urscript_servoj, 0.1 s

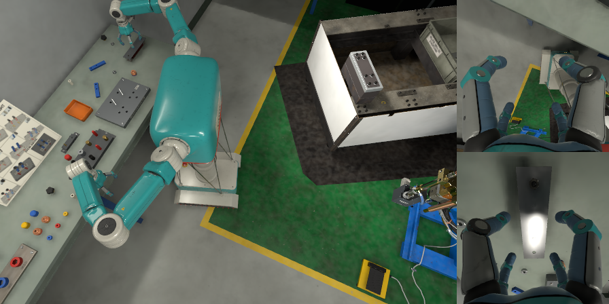R joints 55 83 -59 76 94 -83 -109, 461 -562 86, -1 0 -100, -42 91 1, 88, tips 0 -50 123, 51 0 123, 0 51 123, -51 0 123. L joints 73 89 -70 126 -82 81 10, 361 346 139, 0 -1 -100, 73 -68 1, 99, tips 0 56 123, 57 0 123, 0 -56 123, -56 0 123. Torso joints 453. Base. Camera -234 641 1298, 4 -39 -92, -100 -8 -1
servoj([0.9633, 1.4422, -1.0250, 1.3327, 1.6439, -1.4508, -1.9057]) # right
rq_move(78) # right
set_thumb([0.000, -0.050, 0.123]) # right
set_index([0.051, 0.000, 0.123]) # right
set_middle([0.000, 0.051, 0.123]) # right
set_ring([-0.051, 0.000, 0.123]) # right
servoj([1.2767, 1.5531, -1.2214, 2.2027, -1.4332, 1.4143, 0.1805]) # left
rq_move(55) # left
set_thumb([0.000, 0.056, 0.123]) # left
set_index([0.057, 0.000, 0.123]) # left
set_middle([0.000, -0.056, 0.123]) # left
set_ring([-0.056, 0.000, 0.123]) # left
set_torso([0.453])
set_base([0.000, 0.000, 0.0000])

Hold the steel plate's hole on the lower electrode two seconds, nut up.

servoj([0.9467, 1.4336, -1.0272, 1.3319, 1.6382, -1.4321, -1.9149]) # right
rq_move(77) # right
set_thumb([0.000, -0.051, 0.123]) # right
servoj([1.2774, 1.5539, -1.2212, 2.2049, -1.4347, 1.4171, 0.1798]) # left
rq_move(54) # left
set_thumb([0.000, 0.056, 0.124]) # left
set_index([0.057, 0.000, 0.124]) # left
